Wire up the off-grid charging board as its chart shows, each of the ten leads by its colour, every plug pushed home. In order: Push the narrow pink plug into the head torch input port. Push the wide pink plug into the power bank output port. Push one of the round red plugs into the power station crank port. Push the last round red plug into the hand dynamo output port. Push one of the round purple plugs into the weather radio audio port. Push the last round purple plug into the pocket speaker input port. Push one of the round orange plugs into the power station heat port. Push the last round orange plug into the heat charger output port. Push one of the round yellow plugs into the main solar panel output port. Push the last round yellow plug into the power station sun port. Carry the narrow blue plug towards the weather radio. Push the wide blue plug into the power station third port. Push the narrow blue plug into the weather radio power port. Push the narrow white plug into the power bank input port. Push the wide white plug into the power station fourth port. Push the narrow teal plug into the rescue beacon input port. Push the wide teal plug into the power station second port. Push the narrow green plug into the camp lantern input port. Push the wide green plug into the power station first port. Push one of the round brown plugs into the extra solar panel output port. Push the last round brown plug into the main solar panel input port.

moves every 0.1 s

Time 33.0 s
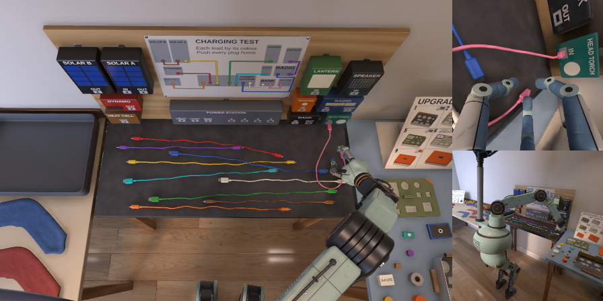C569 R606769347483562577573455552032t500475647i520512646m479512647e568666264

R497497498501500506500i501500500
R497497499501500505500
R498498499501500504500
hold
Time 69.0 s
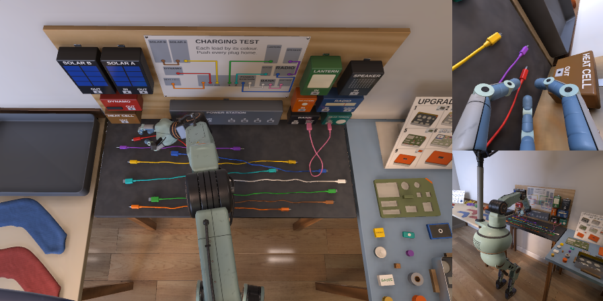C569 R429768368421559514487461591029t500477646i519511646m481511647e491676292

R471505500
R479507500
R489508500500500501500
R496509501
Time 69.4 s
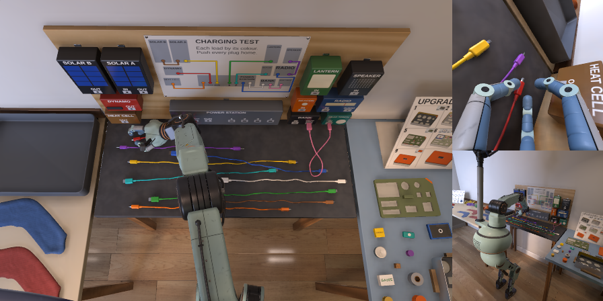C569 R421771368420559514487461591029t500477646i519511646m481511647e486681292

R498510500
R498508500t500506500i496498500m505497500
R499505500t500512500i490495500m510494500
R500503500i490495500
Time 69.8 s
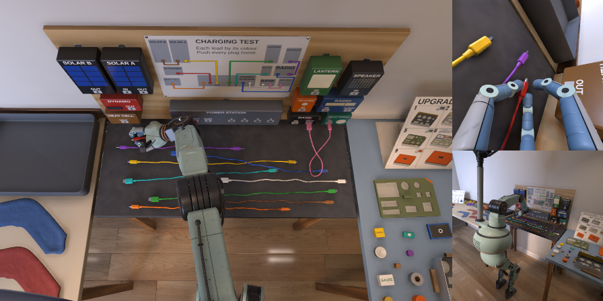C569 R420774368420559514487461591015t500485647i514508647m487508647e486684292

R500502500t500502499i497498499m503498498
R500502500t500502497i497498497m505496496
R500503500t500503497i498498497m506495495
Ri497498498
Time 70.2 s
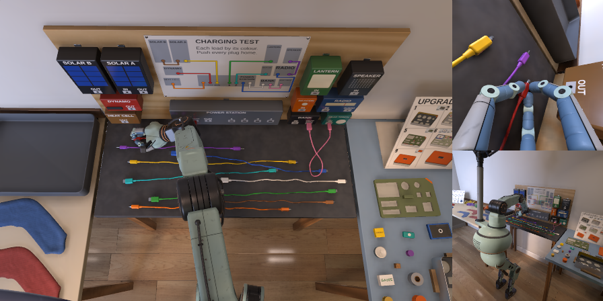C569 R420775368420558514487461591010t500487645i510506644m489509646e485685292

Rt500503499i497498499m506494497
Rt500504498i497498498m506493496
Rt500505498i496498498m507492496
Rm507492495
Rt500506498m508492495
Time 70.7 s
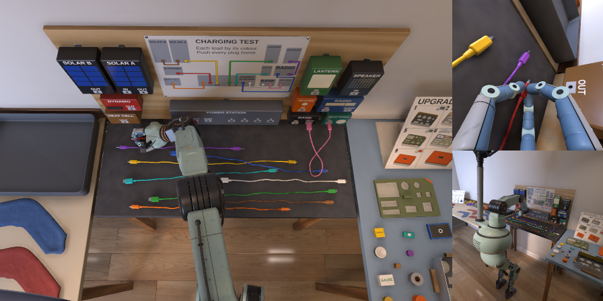C569 R420775368420558514487461591006t500487645i506503642m489508645e485685292

hold
hold
R500497501500504500500t500509495i495497497m512488492
R500493501500508500500t500511494i493496495m514487490
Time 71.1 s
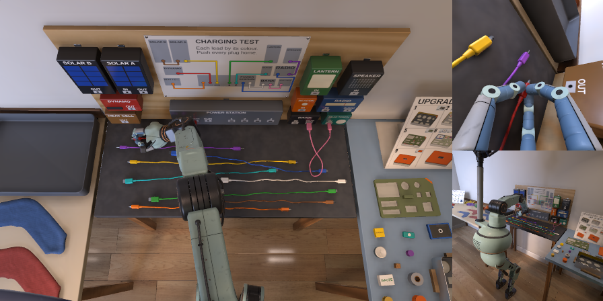C569 R421774368420558516490461592005t500487645i504503641m490508645e485683292

R500489499501510500500t500513494i492495495m515486490
R500487498501511500500t500510495i496498498m512488492
R500486497500511499500
R500486495500511499500m512487491
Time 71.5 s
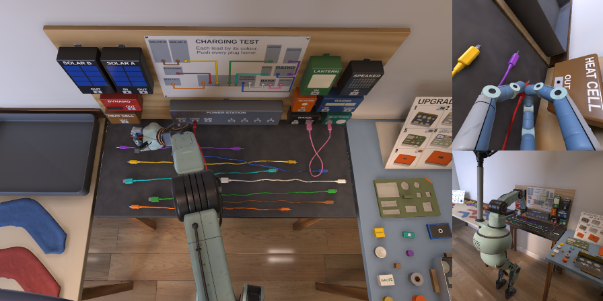C569 R421769368424558529504460592003t500487646i503502641m490508646e484672290

R499484491500514500500
R499482487500516500500
R500480484500517500500
R501478482500518500500t500512494i496498498m512486491
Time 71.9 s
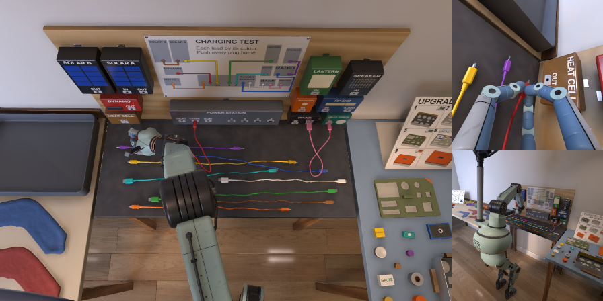C569 R421761363432558545525460588003t500487646i503501640m490508646e481656284

R501478483500518500500i495498497m513485490
R500477484500519500500t500513493m514485489
R500476487500519500500
R500475490500519500500
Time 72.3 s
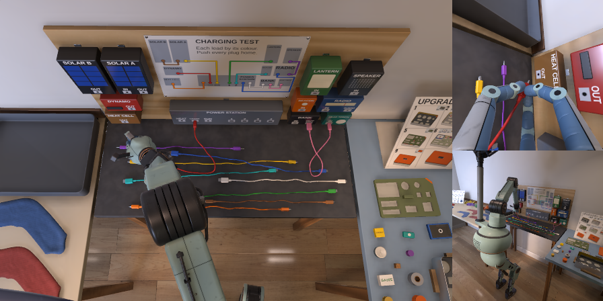C569 R421751357447558562548460578003t500487646i502501640m489507646e477642275

R500473493501519500500
R501473495501519500500
R501474499501519500500
R500476505500519501500
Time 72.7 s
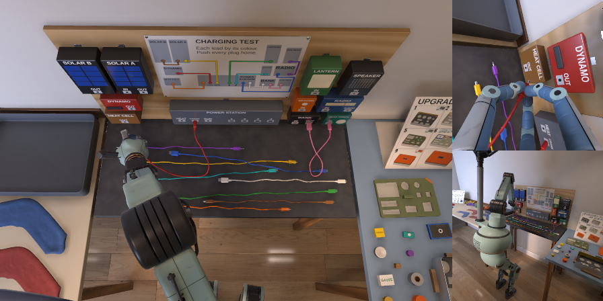C569 R422740355466557575568459561003t500487646i502501640m489507646e472633267

R500479512500519501500
R500482516501518500500m514484489
R499488516501516500500t500512494i497498499m512485491
R499493513501513500500t500513493i496498497m514484489
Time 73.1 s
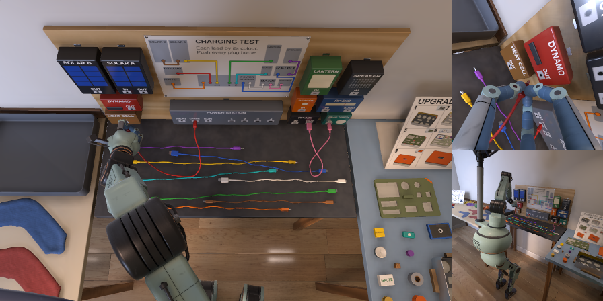C569 R423733360484556581580459544003t500487646i502501640m489506646e468632264

R500496511500510500500t500510495i502501501m509488493
R500499510500508500500
R500500509501508500500
R499501508501508500500t500508496m507491495
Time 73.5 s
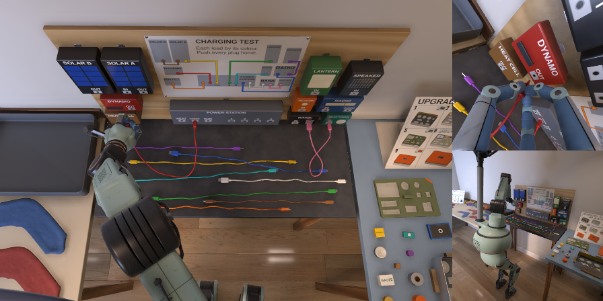C569 R423731365497556583586459530004t500487646i503502641m488506646e465636265

R499502508500508500500t500506497i503502502m506493496
R499502508500508500500
R499502507501507500500i502501501
R500501506501505500500t500507497m506492496
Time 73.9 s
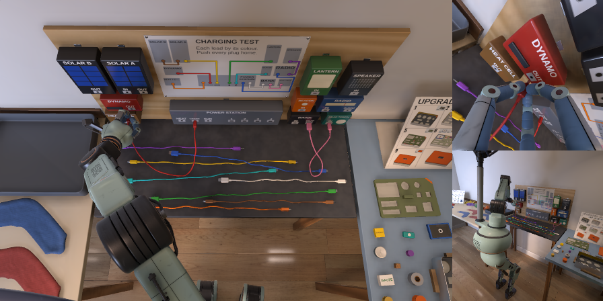C569 R423732368507556583589459520006t500487646i506503642m488507646e461640266

R500501504500503500500
R500500502500502500500
hold
hold
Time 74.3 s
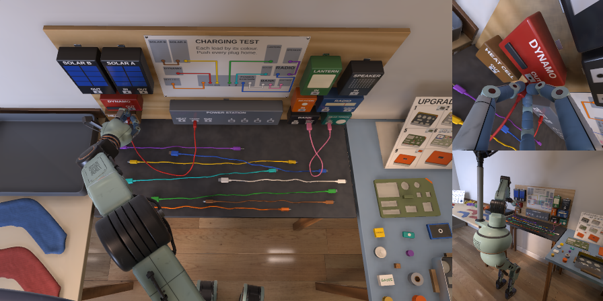C569 R423733369510556583590459517006t500487646i506503642m488507646e461642267

hold
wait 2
R500501504500499500500
R500501507500498500500
R501502506499498500500
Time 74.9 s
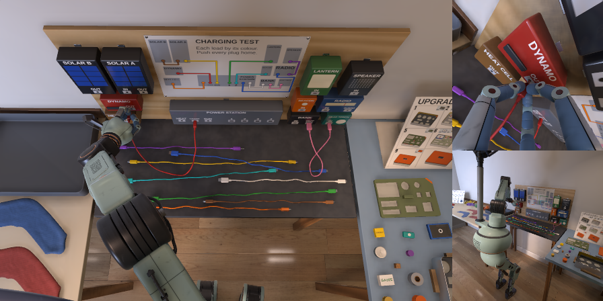C569 R423733371508556583589459519006t500487646i506503642m488507646e461642268

R502502504
R503502503
R502502503
R500502503
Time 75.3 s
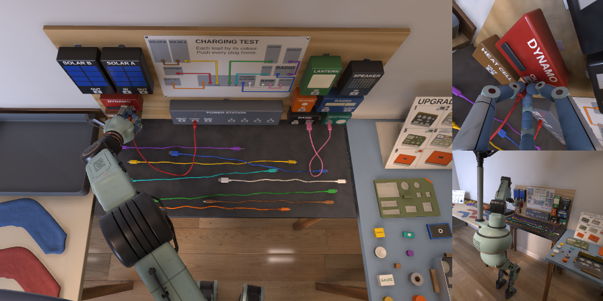C569 R424734372508556582589459519006t500487646i506503642m488507646e461643269

R500501504i499500499m507492495
R500500505t500509495i497498498m509491494
R500499506t500510495i496498498m510490493
Rt500511494i495497497m512489492
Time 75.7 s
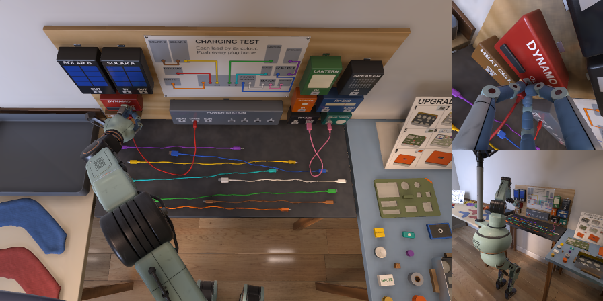C569 R424734373508556582589459520004t500487645i503502641m489507645e461644269

R500500504t500512494i495497497m513487491
Rt500513493i494496496m515486490
hold
R500501504501499500500t500515492i492495494m517485488
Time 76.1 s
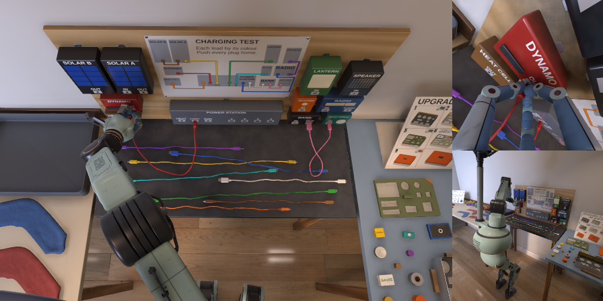C569 R424734373508556582589459520003t500488645i502501640m489507645e461644269

R501501506502496500500t500516491i491495493m519484486
R502502508503495500500t500517491i490494493
R500501509502503501500
R498502508501510501500
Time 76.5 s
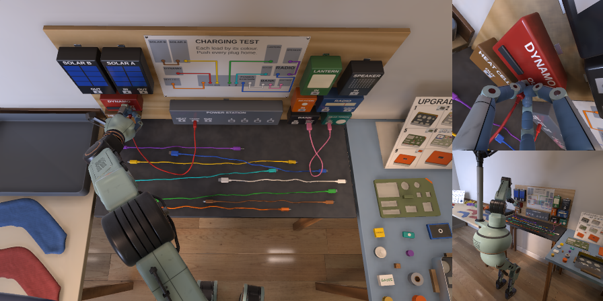C569 R424734374506554584589459520002t500488645i501501640m489506645e462644269

R499503507502504500500i491495493
R502502505503494499500
R502501506499496500500
R500500507495503500500
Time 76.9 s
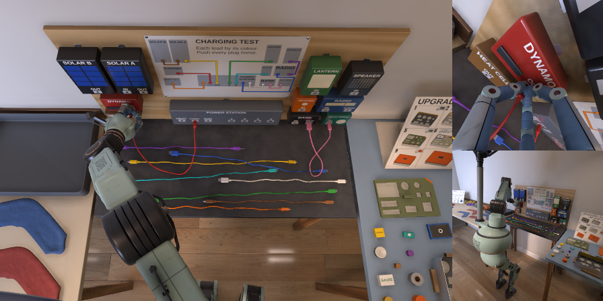C569 R424734375507555583589459519002t500488645i501501639m488506645e461645270

R499501506498503500500
R500502506502500500500
hold
R500502505501499500500
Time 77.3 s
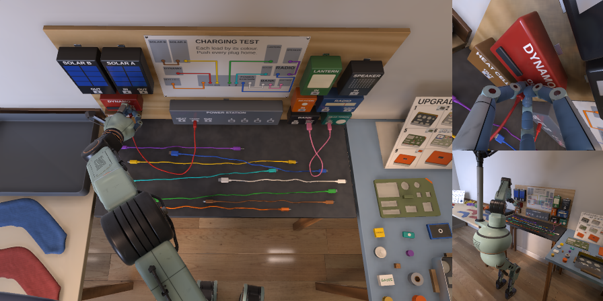C569 R424734375508554584589459518002t500488645i501501639m488506645e461645270

hold
hold
R500501504t499513493i494496495m516488490
R500501502t500504498i498499498m506496497
R500501501t500499500i501501500m499500500
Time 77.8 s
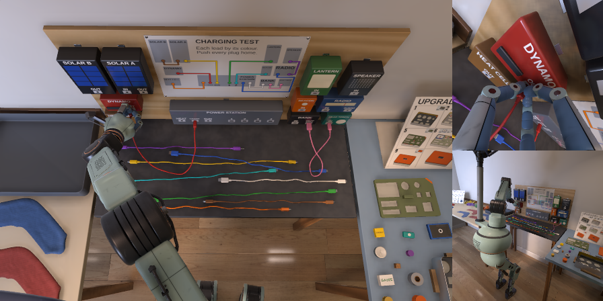C569 R424734375507554584589459519002t500487645i501501639m488507646e461645270

R500501501t500497500i503502500m497501500
R500501500t500495500i505503501m496502500
R500501499i504502501
R500499496m498501500
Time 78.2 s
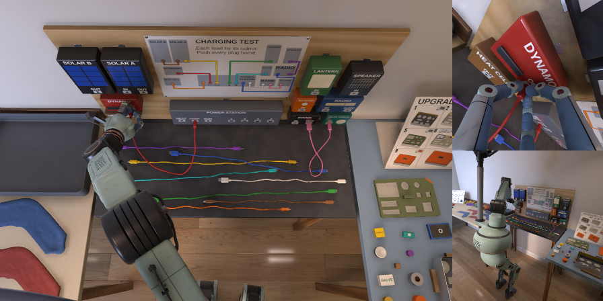C569 R424734375507554584589459519011t500483646i505503640m485509646e461645270

R500497494500501500500t500498500i507504503m498501500
R500492489500504500500t500498501i509505505
R500488484500508500500i510505506m499501501
R505487479499510500500i507504504
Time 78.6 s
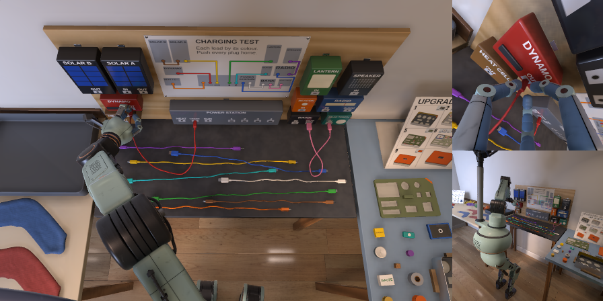C569 R424731370512554583590459513020t500480646i513508644m483510646e460642267

R511488474499512500500t500499500i505503502m499501500
R522490468499514500500t500499500m499500500
R531494463499516500500
R536497462499517500500
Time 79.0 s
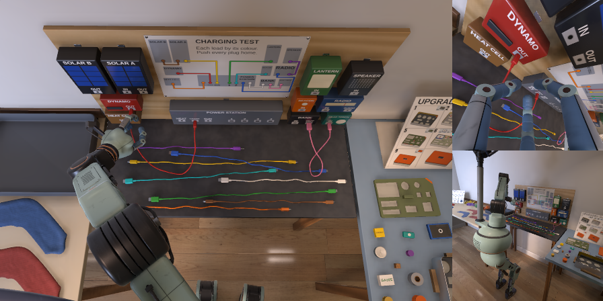C569 R433727356528555579591460496025t500479646i518510646m482510646e461634261

R539500464499518500500i501500500
R542506470499518500500
R547512476499519500500
R549517483499518500500
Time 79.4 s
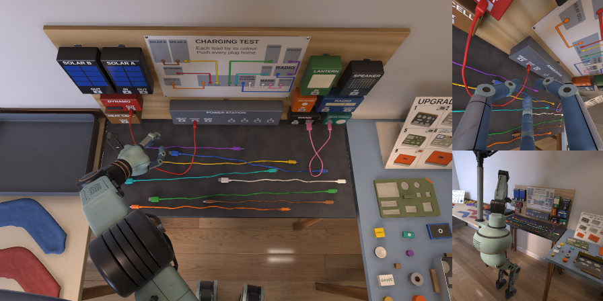C569 R452729343546556569588460473026t500479646i518510646m482510646e464629258

R549521489499518500500
R548525496499518500500
R547528501499518500500
R544529508499517500500
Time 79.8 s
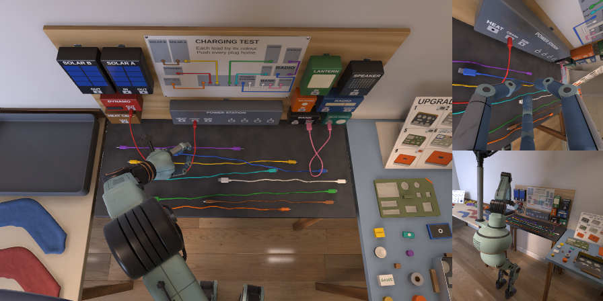C569 R473739340562557554578460452026t500479646i519510646m482510646e468634265

R541532514499517500500
R537534521499517501500
R533534525499516501500
R530532524499515500500
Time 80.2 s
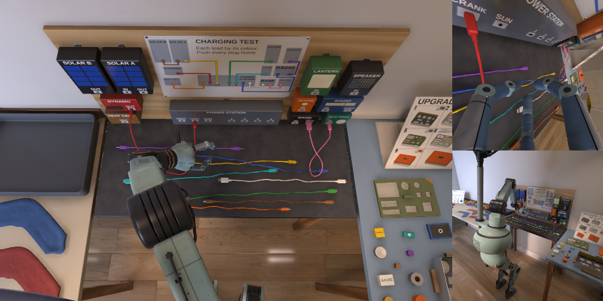C569 R490753347573558535564460434026t500479646i519510646m482510646e471649277

R526528520500513500500
R519523514500510500500
R513518508500507500500
R509514504500506500500
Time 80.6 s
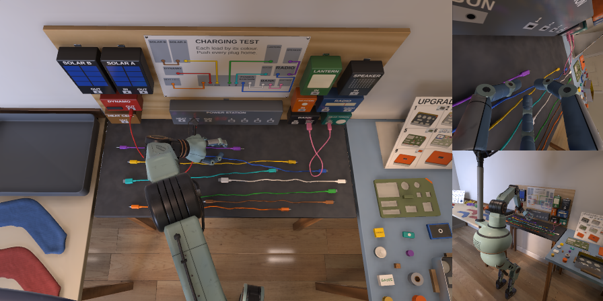C569 R499764353578558522552459425026t500479646i519510646m482510646e474664285

R506512503500505501500
R504508502500503500500
R502504501501502500500
R501502500
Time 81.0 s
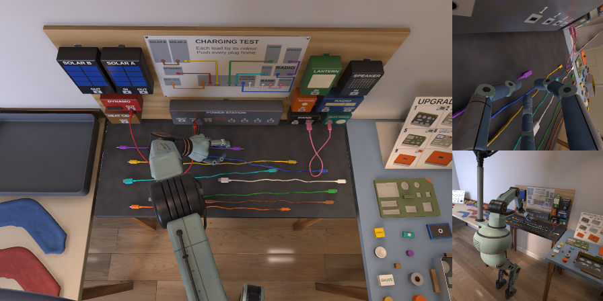C569 R501768354579558518547460422026t500479646i519510646m482510646e475668286

R501501500500500500500
hold
hold
hold
R512501505500499500500
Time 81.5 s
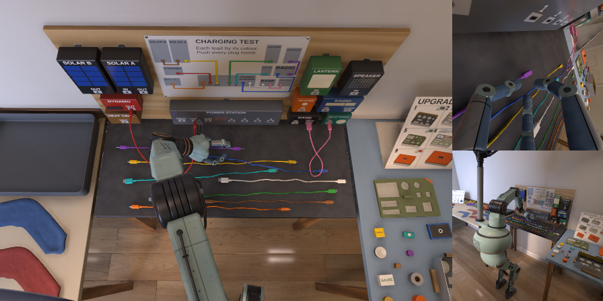C569 R501768354579558518547460422026t500479646i519510646m482510646e475669287

R525502509500498500500
R525504509500498500500
R519506506
R510508503500499500500
